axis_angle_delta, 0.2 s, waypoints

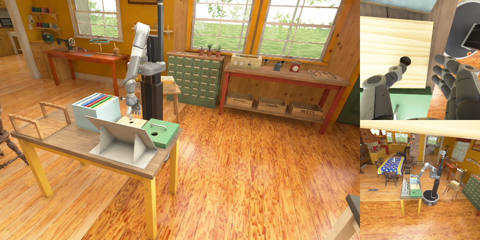R 449 250 76, -4 -1 -100, -96 -29 4, 67, tips 0 -46 176, 30 44 178, 0 44 178, -30 44 178. Base. Camera 1463 1311 844, -75 -44 -49, -53 85 4

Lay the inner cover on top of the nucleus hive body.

position: -0.1 0.0 -1.5; rotation: -0.09 0.70 -0.70 0.7; gripper: 6.8; thumb: 0.0 0.0 0.0; index: 0.0 0.1 0.0; middle: 0.0 0.1 0.0; ring: 0.0 0.1 0.0
base: 0.0 0.0 0.0
